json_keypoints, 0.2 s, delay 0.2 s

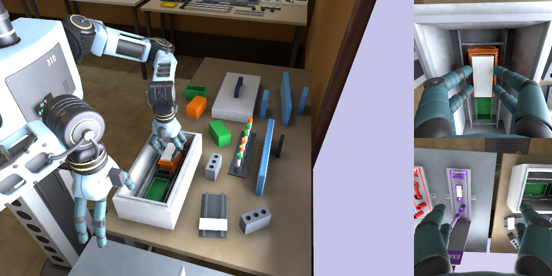R 381 -240 257, 0 0 -100, 0 100 0, 112, tips 19 -66 131, 19 66 131, -19 66 131, -19 -66 131. L 379 109 91, 0 0 -100, 100 -6 0, 32, tips 19 24 130, 19 -25 131, -19 -24 131, -19 24 131. Base. Camera 641 -516 735, -16 73 -66, 98 21 0
{"right": {"points": [381.1, -240.4, 376.9, 380.9, -306.3, 256.9, 380.9, -174.6, 256.9], "thumb": [18.6, -65.9, 131.1], "index": [18.6, 65.7, 131.2], "middle": [-18.6, 65.7, 131.2], "ring": [-18.6, -65.7, 131.2]}, "left": {"points": [379.0, 108.3, 210.7, 404.8, 107.4, 90.7, 352.4, 110.4, 90.8], "thumb": [18.6, 23.8, 130.4], "index": [18.6, -24.9, 131.0], "middle": [-18.6, -24.3, 130.8], "ring": [-18.6, 24.3, 130.9]}, "base": [0.0, 0.0, 0.000]}

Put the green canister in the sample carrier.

{"right": {"points": [381.1, -240.3, 376.8, 381.1, -306.2, 256.9, 381.0, -174.5, 256.8]}, "left": {"points": [379.1, 108.4, 210.7, 409.2, 107.2, 90.6, 348.1, 110.7, 90.8], "thumb": [18.6, 28.7, 131.4], "index": [18.6, -29.0, 131.0], "middle": [-18.6, -28.7, 130.9], "ring": [-18.6, 28.3, 130.9]}}
